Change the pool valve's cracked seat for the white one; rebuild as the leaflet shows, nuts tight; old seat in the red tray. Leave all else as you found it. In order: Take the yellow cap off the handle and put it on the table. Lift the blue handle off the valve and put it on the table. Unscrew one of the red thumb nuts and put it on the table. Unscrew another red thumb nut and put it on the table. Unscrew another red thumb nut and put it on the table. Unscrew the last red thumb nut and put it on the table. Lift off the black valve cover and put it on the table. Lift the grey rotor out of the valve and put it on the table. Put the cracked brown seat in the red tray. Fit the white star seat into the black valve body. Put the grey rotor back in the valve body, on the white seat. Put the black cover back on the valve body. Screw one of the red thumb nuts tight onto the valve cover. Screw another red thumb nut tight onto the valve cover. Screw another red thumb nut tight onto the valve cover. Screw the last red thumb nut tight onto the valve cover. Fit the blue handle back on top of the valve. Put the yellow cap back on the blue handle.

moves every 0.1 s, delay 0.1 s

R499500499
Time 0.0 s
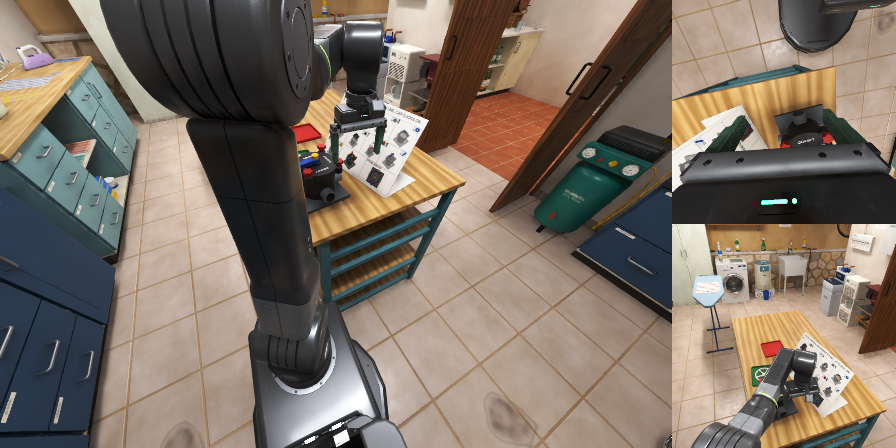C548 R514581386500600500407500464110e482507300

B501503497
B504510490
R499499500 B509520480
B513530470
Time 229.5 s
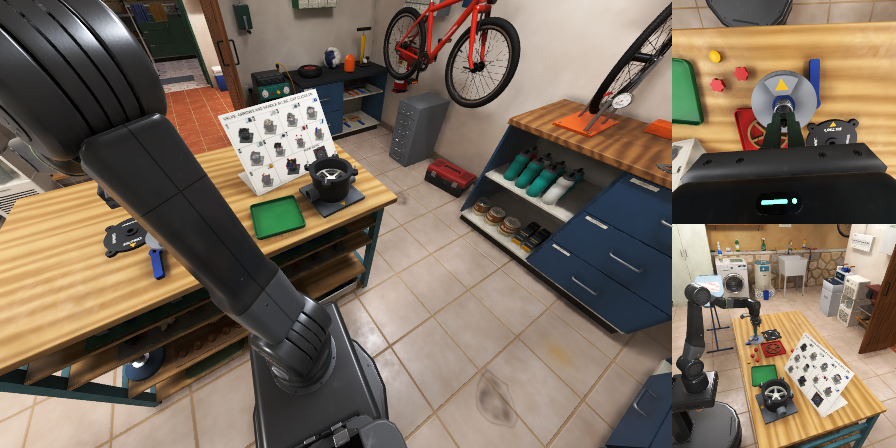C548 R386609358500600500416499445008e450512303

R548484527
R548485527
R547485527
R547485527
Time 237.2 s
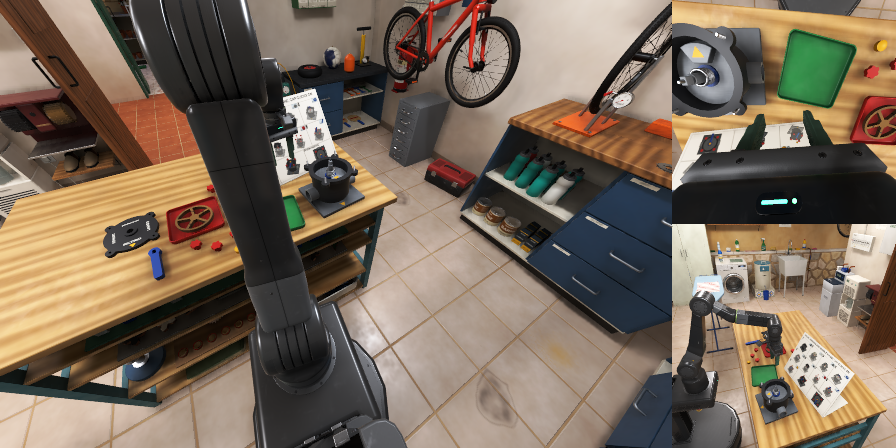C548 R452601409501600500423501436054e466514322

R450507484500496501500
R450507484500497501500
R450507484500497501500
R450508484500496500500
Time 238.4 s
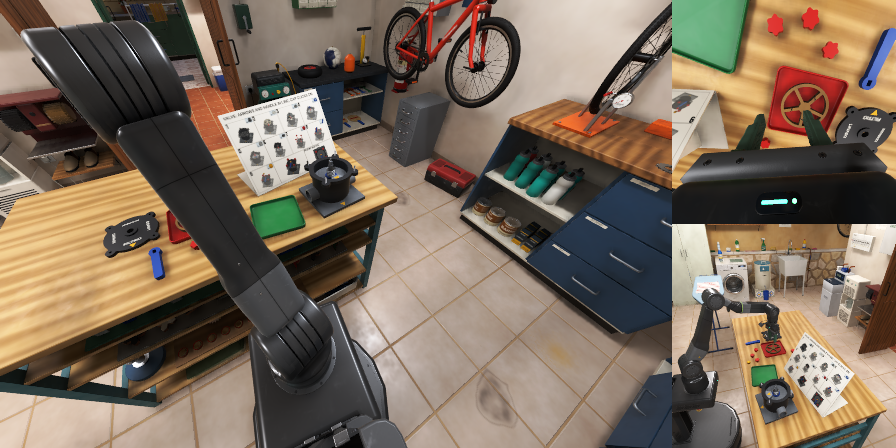C548 R383614388501600500435501424054e439521321

R451511484500496501500
R452511485500497501500
R452511485500497501500
R452512484500497501500
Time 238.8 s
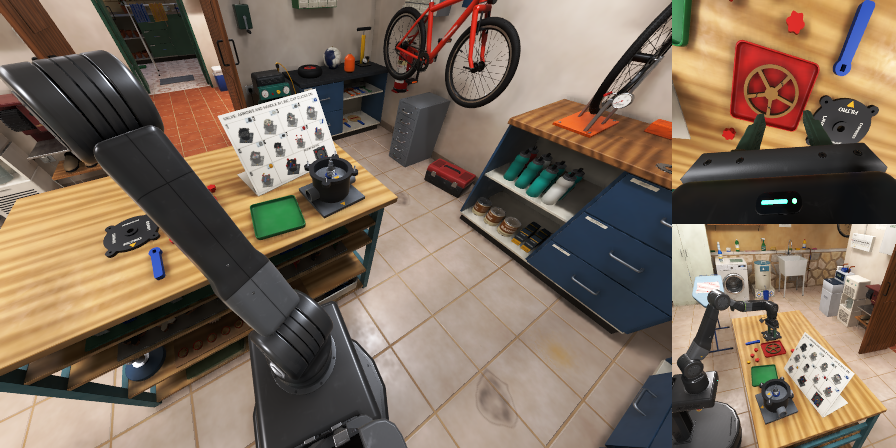C548 R362619382501600500439501421054e426528321

R452513484500496501500
R452513485500496501500
R452514485500497500500
R454515485500497500500
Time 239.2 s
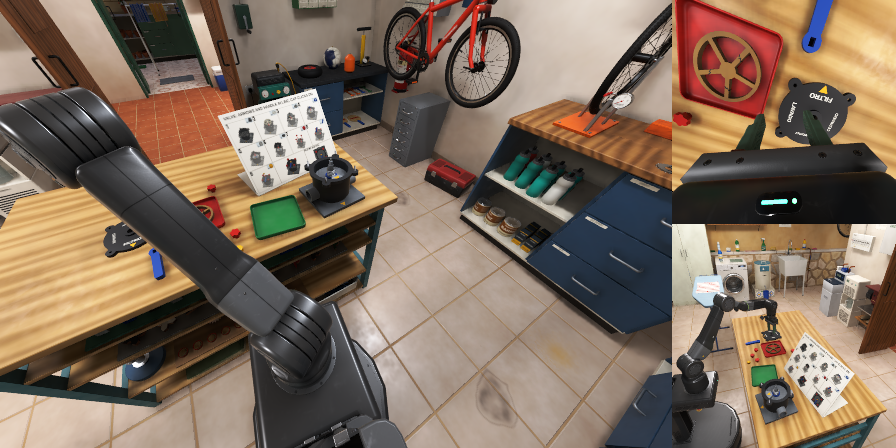C548 R343625376501600500442501418054e412538321

R462516487500497501500
R472515491500497501500
R485508495
R496502498
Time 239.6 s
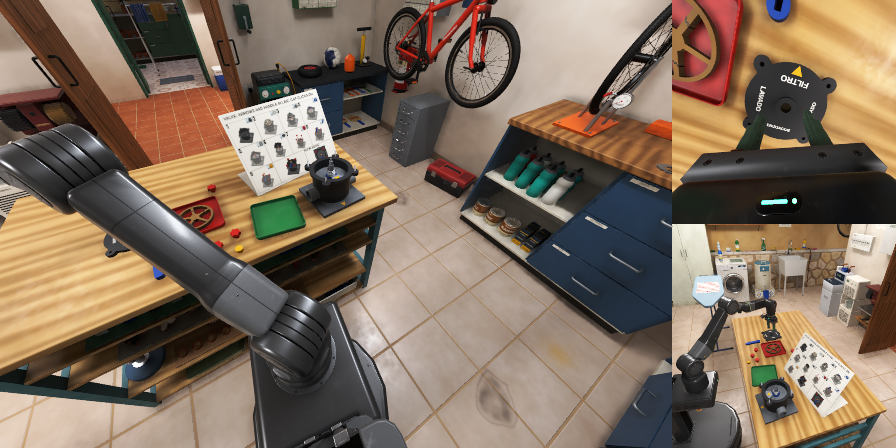C548 R330631372501600500446501416054e403548320

hold
hold
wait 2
R502499500
R503499501
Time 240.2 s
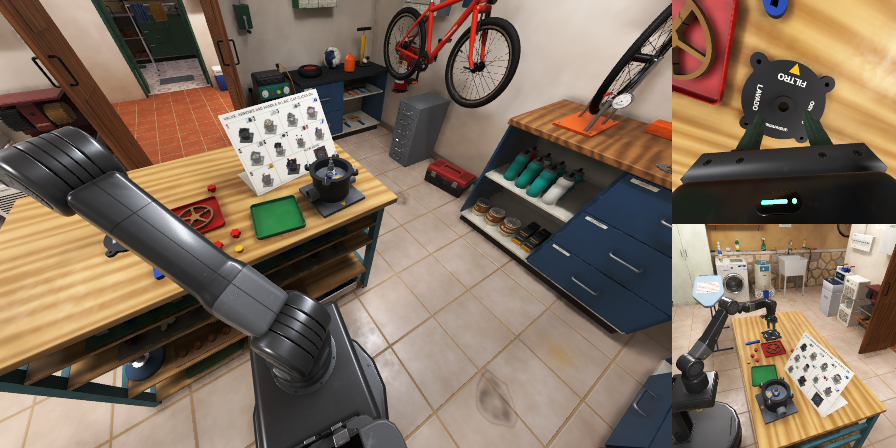C548 R330631372500600500446500416054e403548320

hold
hold
hold
R501510499
R500521499
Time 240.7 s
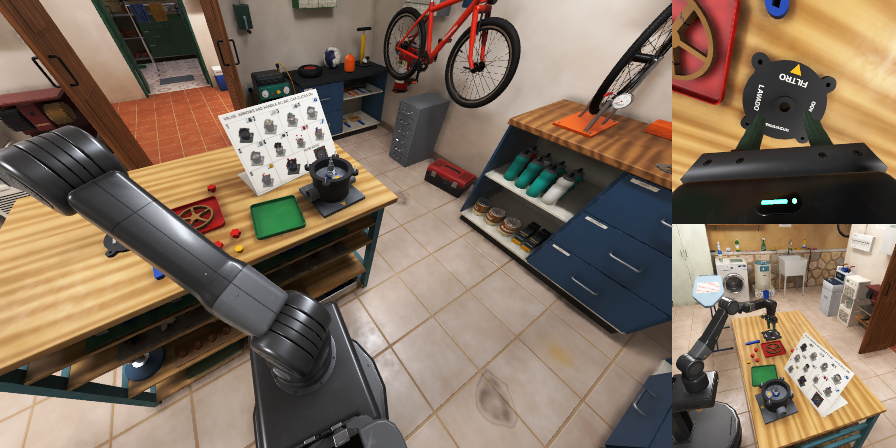C548 R330634372500600500446500416054e403548321

R500523500
R501518500
R501514499
R501511499
